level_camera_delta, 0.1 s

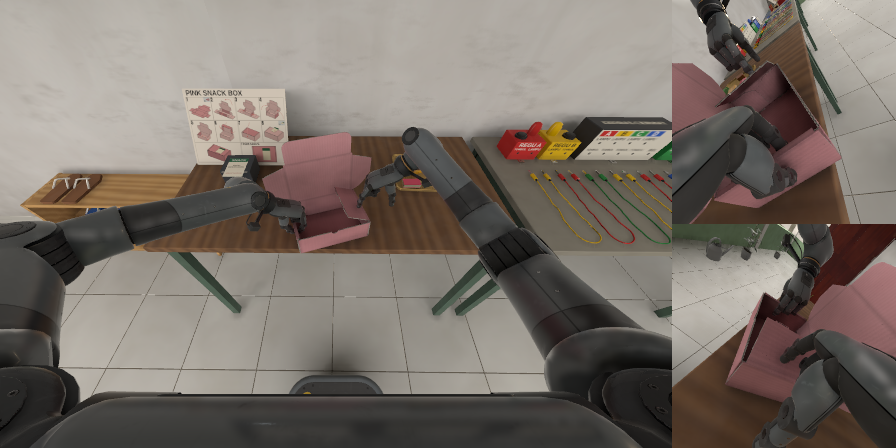R 123 540 523, -9 100 0, -100 -9 -2, 66, tips 17 -13 122, 28 96 125, 6 44 75, -13 40 67. L -129 593 453, 3 100 2, -94 4 -35, 0, tips 16 -34 123, 24 -53 123, 6 -46 62, -14 -42 56. Base. Head 0 52. Camera 1425, 0 78 63, 100 0 0

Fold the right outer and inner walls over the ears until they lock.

R486516503500492495501t500499500i500502500m500500499r500500499 L498517498498500500500t503482494i499509496m500501502r500500500 B500500500
